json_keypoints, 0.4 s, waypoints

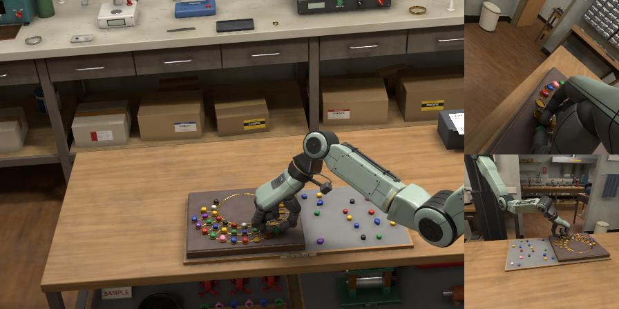R 640 339 45, 0 0 -100, 26 97 0, 4, tips 22 39 129, 25 71 131, 8 54 77, -13 51 69. Camera -637 890 1216, 78 -28 -56, -38 -92 -7
{"arm": {"points": [639.4, 338.7, 164.9, 636.4, 326.8, 44.9, 642.8, 350.3, 44.9], "thumb": [22.2, 38.9, 128.9], "index": [24.5, 71.1, 131.0], "middle": [8.3, 53.7, 76.9], "ring": [-13.4, 51.1, 69.1]}}

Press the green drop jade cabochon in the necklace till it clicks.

{"arm": {"points": [639.4, 338.8, 169.3, 636.5, 327.5, 49.3, 642.6, 349.9, 49.3], "thumb": [22.2, 41.4, 128.9], "index": [24.1, 71.8, 131.0], "middle": [8.3, 52.7, 89.0], "ring": [-13.4, 48.4, 78.5]}}
